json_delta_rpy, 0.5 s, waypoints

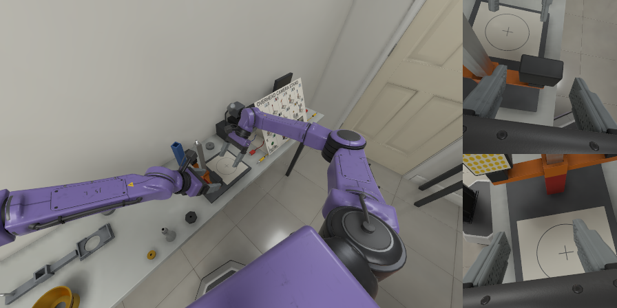R 517 -240 114, -17 61 -78, 96 27 0, 78. L 430 -113 162, 19 -68 -70, -96 -27 0, 78. Base. Camera 119 -38 659, 58 -31 -75, -48 -88 0

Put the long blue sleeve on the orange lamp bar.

{"right": {"position": {"x": -0.2, "y": 0.5, "z": 0.3}}, "left": {"position": {"x": 10.3, "y": 16.7, "z": 7.9}, "rotation": {"roll": -0.2, "pitch": -0.2, "yaw": 1.0}, "grip": 0.66}}
